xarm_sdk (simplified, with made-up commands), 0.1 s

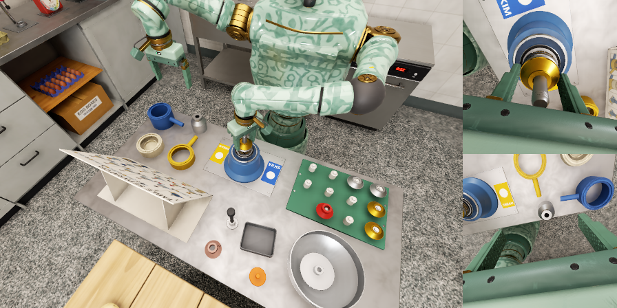R 440 -332 324, -1 1 -100, 0 -100 -1, 110. L 464 -62 149, 0 0 -100, 87 -50 0, 57. Base. Camera 900 115 758, -50 -27 -82, -42 90 -4
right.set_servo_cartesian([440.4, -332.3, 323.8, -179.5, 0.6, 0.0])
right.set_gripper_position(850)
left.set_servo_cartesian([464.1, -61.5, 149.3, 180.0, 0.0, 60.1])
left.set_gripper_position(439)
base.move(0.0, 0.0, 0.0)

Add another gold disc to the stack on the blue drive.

right.set_servo_cartesian([440.1, -332.3, 324.0, -179.5, 0.6, 0.0])
left.set_servo_cartesian([463.8, -60.9, 145.7, 179.8, 0.1, 60.0])
left.set_gripper_position(363)
